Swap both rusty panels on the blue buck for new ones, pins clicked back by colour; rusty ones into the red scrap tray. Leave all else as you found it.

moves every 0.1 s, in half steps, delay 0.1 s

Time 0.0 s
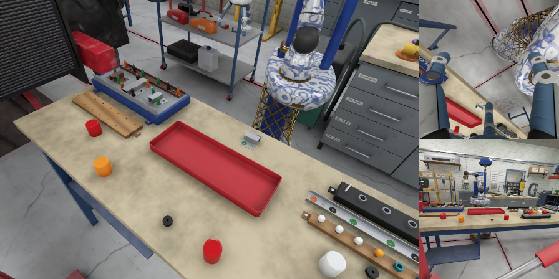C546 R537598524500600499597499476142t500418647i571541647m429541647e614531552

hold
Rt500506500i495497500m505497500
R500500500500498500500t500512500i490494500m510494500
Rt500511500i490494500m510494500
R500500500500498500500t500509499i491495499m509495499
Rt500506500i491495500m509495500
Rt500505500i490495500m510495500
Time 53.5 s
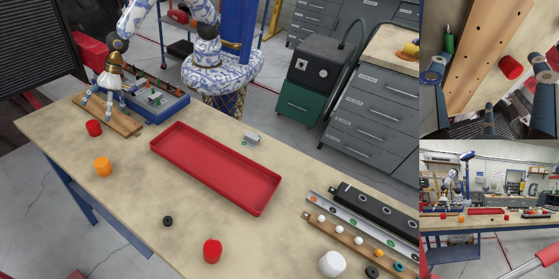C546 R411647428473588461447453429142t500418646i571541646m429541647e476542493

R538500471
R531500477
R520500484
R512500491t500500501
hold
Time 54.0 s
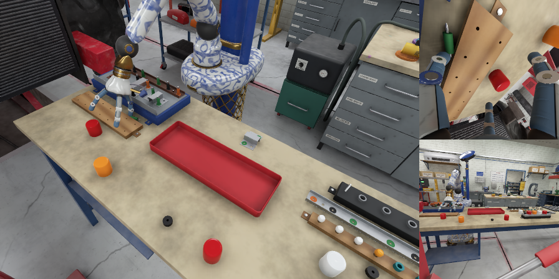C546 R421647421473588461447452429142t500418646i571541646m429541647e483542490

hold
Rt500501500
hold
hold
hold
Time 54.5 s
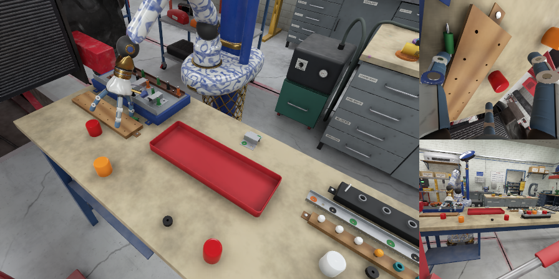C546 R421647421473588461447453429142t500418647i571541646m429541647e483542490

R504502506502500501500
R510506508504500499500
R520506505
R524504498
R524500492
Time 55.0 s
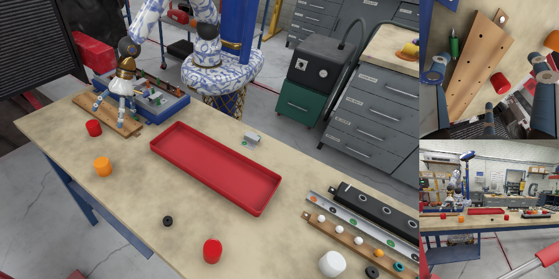C546 R423648422473589463447454428142t500418647i571541646m429541647e485542489

R519498488
R510498484
R500500489
R490500503
R479500518e490498505
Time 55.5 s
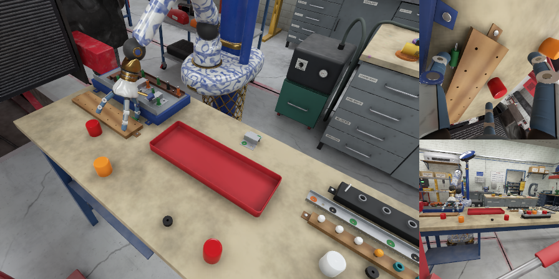C546 R427648419473589463447454428142t500418647i571541646m429541647e487542488

R468500525
R461500520
R466500507
R477500494
R493500489
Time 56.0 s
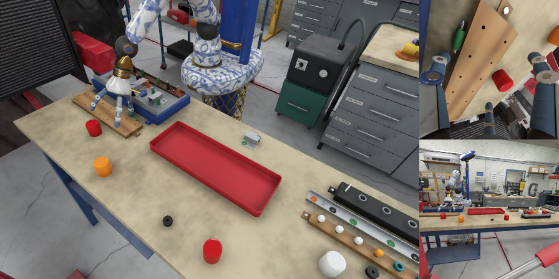C546 R418648423473589463447454428142t500418647i571541646m429541647e482543489

R506500489
R514500490
R517498487
R522498485
R526500481
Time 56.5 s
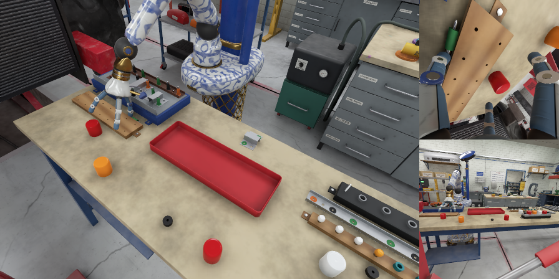C546 R421648419473589463447454429142t500418647i571541646m429541647e485543487

R529500478
R529498476
R529498478
R529500478
R529500478
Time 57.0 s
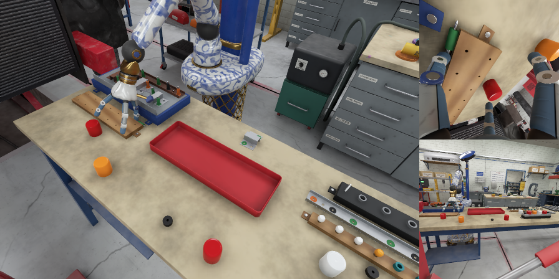C546 R429648414473589463447454428142t500418647i571541646m429541647e490544484

R529498478
R526498481
R517500487
R509500493
R503500497
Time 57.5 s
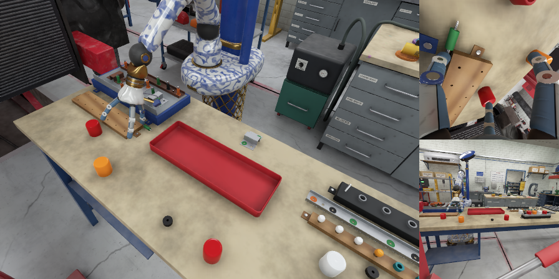C546 R435648409473589463447454428142t500418647i571541646m429541647e495545482

hold
hold
R508500496
R513500492
R517500489
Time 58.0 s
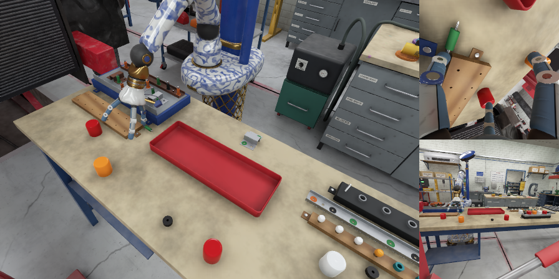C546 R437648408474589463447454428142t500418647i571541646m429541647e496545482

R515500486
R514498486
R510498484
R505500485
R503500484
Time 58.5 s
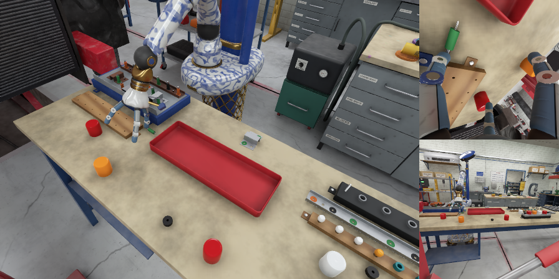C546 R440648405474589463447454428142t500418647i571541646m429541647e498546480

R501500485
R498498487
R492494493501500496500
R487490495506500494500
R488486498512500491500
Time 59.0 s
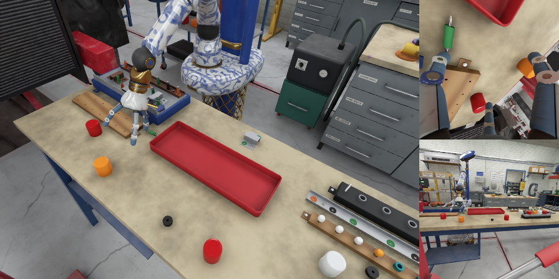C546 R439648402475590464446456428142t500418647i571541646m429541647e498548478

R494484498514500490500
R496484499514500490500
R496488499511500493500
R498494499
R500496500501500498500
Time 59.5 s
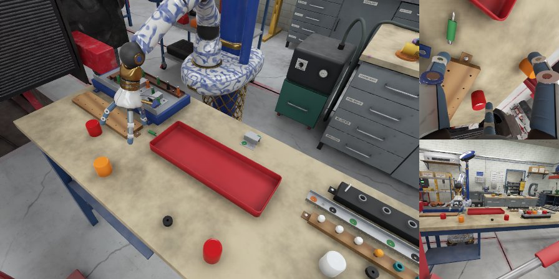C546 R438644402482595474444468424142t500418647i571541646m429541647e496552475

hold
R500500500
R500500500500502500500t500503500i497498500m502499500
R501498503501504496500t500508500i492496500m507496500
R503498503503508492500t500511500i489494500m510494500
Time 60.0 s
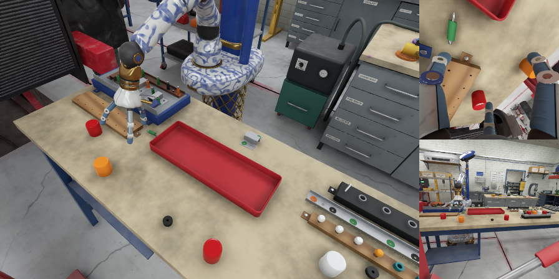C546 R438644402482595474443469424142t500420647i568539647m431540647e495552475

R503496503504510489500t500510500i490494500m509495500
R502496505503512486500t500508500i490494500m509495500
R502496507503514486500t500506499i490494500m509495499
R504494508505514487500t500505499i490494500m509495499
R504494506505514485500t500506500i490494500m509495500
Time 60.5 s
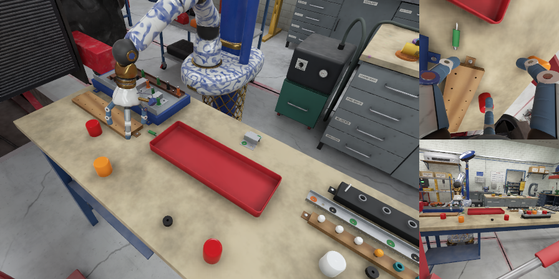C546 R439643403491598480431479431106t500436646i550529647m448530647e493553475

R504496506505514485500t500507500i490494500m510494500
R502496505503514486500t500508500i490494500m511494500
R504494506503514486500t500509500i490494500m510494500
R504494508505514485500t500509500i490494500m510494500
R504496508505514485500t500509500i489494500m510494500
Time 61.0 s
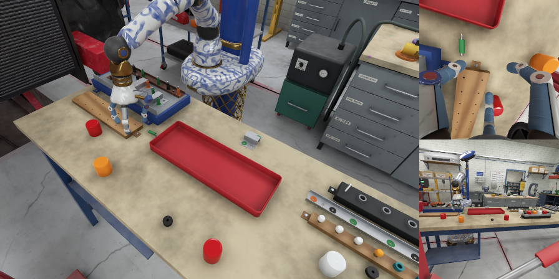C546 R440641405501599484422491439078t500447647i537521647m461523647e490555474

R504496506503514486500t500509500i489494500m511494500
R504494506503514486500t500512500i489494500m511494500
R504494506505514485500t500512500i489494500m511494500
R504496506505514485500t500512500i495497500m511494500
R504496508503514484500t500512500i495497500m505497500
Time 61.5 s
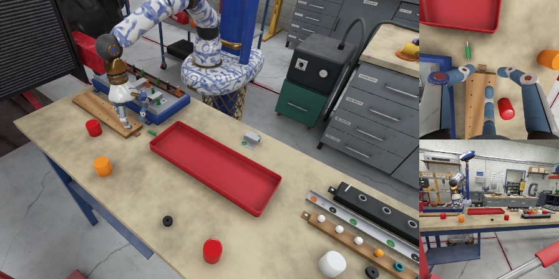C546 R442640407513598487413505450039t500466647i520512647m478513647e485557473

R504496508503514484500t500512500m504497500
R504496506505512487500t500501500i497498499m503498499
R502496505505514487500t500503498i493496497m508495497
R504494508503514484500t500505500i499500500m501500500
R504494508503514484500t500503499i498499499m502499499
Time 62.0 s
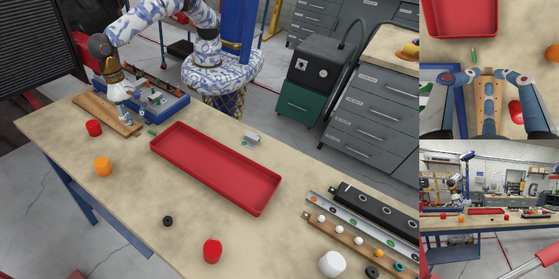C546 R443639409525596489409519462022t500476646i515509645m485508645e481559473

R504496508505514485500t500505499i495497498m504498498
R504496506505514487500t500502501i502501501m498501501
R504496506503514486500t500501500i500499500m501500500e491510497
R504498506503514484500t500499501i504502502m496502502
R504500506505514485500t500500501i503502501
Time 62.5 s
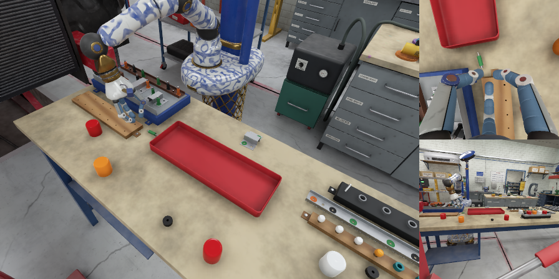C546 R445638410536593488409533475020t500479646i515508646m485509646e478561473

R504502508505514487500
R504502508503514486500t500501500
R504504506503514484500
R503506503505512485500
R503506503505514487500
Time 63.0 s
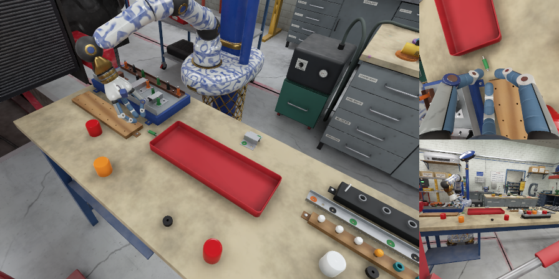C546 R446638412546588487411544487024t500480647i517510647m483510647e475563474

R504508506505514487500
R504508506503514484500
R504506506503514484500
R504506506503514486500
R504506506505514487500
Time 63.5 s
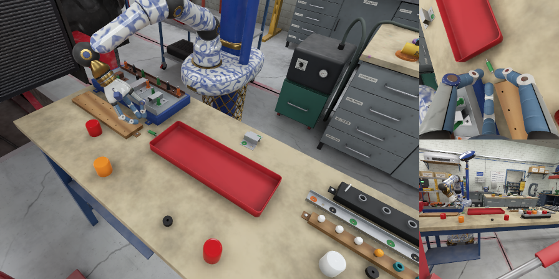C546 R447640413556581484418557501024t500480647i517510647m483510647e470565474

R504506506505514485500
R504508506505514485500
R504508506505514487500
R505506504503514486500
R504506506503514486500
